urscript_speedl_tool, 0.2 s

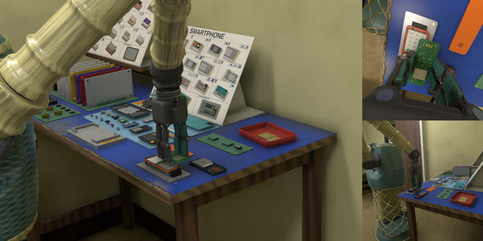R -56 589 1495, 1 100 0, 80 -1 60, 41. Base. Camera 645, -2 32 95, 100 6 0

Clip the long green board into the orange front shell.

speedl(in_tool([0.052, -0.109, 0.028, 0.00, 0.00, 0.00]), a=5)
rq_move(174)
set_base([0.000, 0.000, 0.00])
